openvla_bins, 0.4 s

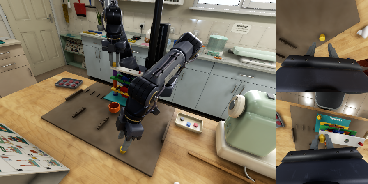R -125 -150 689, -7 83 56, 98 15 -10, 23. L -56 184 475, -31 83 46, 34 55 -76, 42. Base. Camera 491, 7 -83 -56

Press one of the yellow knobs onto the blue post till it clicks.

129 123 124 128 128 128 0 128 128 128 128 128 128 96 128 128 128
